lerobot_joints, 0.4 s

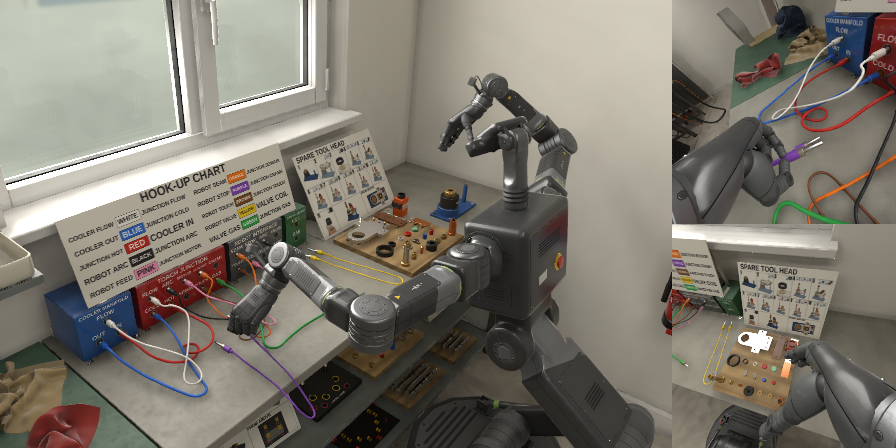R joints 143 72 -88 101 -58 95 -121, 395 -280 332, -27 55 -79, 94 -3 -34, 96, tips 15 -12 123, 21 106 124, 4 106 125, -13 107 122, -28 104 102. L joints 91 86 -79 100 -129 90 -71, 462 600 58, 22 0 -97, 2 -100 0, 0, tips 17 -38 106, 19 -53 108, 6 -45 63, -10 -42 56, -22 -41 51. Torso joints 169. Base. Camera -438 1335 974, 56 -68 -47, -76 -65 2
{"right_j1.pos": 143.2, "right_j2.pos": 71.7, "right_j3.pos": -88.0, "right_j4.pos": 101.0, "right_j5.pos": -58.1, "right_j6.pos": 95.2, "right_j7.pos": -121.2, "right_grip.pos": 100, "right_thumb_x.pos": 15.0, "right_thumb_y.pos": -12.1, "right_thumb_z.pos": 123.1, "right_index_x.pos": 21.1, "right_index_y.pos": 105.7, "right_index_z.pos": 124.2, "right_middle_x.pos": 4.0, "right_middle_y.pos": 106.3, "right_middle_z.pos": 125.3, "right_ring_x.pos": -12.5, "right_ring_y.pos": 106.7, "right_ring_z.pos": 121.6, "right_little_x.pos": -28.1, "right_little_y.pos": 104.4, "right_little_z.pos": 102.2, "left_j1.pos": 91.2, "left_j2.pos": 85.7, "left_j3.pos": -78.8, "left_j4.pos": 99.8, "left_j5.pos": -129.2, "left_j6.pos": 90.5, "left_j7.pos": -71.5, "left_grip.pos": 0, "left_thumb_x.pos": 17.2, "left_thumb_y.pos": -37.5, "left_thumb_z.pos": 106.2, "left_index_x.pos": 18.8, "left_index_y.pos": -53.3, "left_index_z.pos": 108.1, "left_middle_x.pos": 6.5, "left_middle_y.pos": -44.6, "left_middle_z.pos": 62.7, "left_ring_x.pos": -10.2, "left_ring_y.pos": -41.9, "left_ring_z.pos": 56.2, "left_little_x.pos": -21.6, "left_little_y.pos": -41.3, "left_little_z.pos": 51.1, "t1.pos": 169.2, "forward.pos": 0.0, "left.pos": 0.0, "turn_left.pos": 0.0}

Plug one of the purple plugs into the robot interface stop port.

{"right_j1.pos": 143.2, "right_j2.pos": 71.7, "right_j3.pos": -88.0, "right_j4.pos": 101.0, "right_j5.pos": -58.1, "right_j6.pos": 95.2, "right_j7.pos": -121.2, "right_grip.pos": 100, "right_thumb_x.pos": 14.9, "right_thumb_y.pos": -12.0, "right_thumb_z.pos": 123.1, "right_index_x.pos": 21.1, "right_index_y.pos": 105.6, "right_index_z.pos": 124.3, "right_middle_x.pos": 3.9, "right_middle_y.pos": 106.3, "right_middle_z.pos": 125.3, "right_ring_x.pos": -12.6, "right_ring_y.pos": 106.7, "right_ring_z.pos": 121.6, "right_little_x.pos": -28.2, "right_little_y.pos": 104.3, "right_little_z.pos": 102.2, "left_j1.pos": 92.0, "left_j2.pos": 86.1, "left_j3.pos": -77.7, "left_j4.pos": 103.7, "left_j5.pos": -128.5, "left_j6.pos": 92.7, "left_j7.pos": -71.8, "left_grip.pos": 0, "left_thumb_x.pos": 19.5, "left_thumb_y.pos": -51.0, "left_thumb_z.pos": 98.7, "left_index_x.pos": 22.2, "left_index_y.pos": -40.2, "left_index_z.pos": 99.6, "left_middle_x.pos": 6.5, "left_middle_y.pos": -44.6, "left_middle_z.pos": 62.6, "left_ring_x.pos": -10.0, "left_ring_y.pos": -41.7, "left_ring_z.pos": 56.4, "left_little_x.pos": -21.1, "left_little_y.pos": -41.1, "left_little_z.pos": 51.6, "t1.pos": 169.2, "forward.pos": 0.1, "left.pos": 0.0, "turn_left.pos": 0.0}
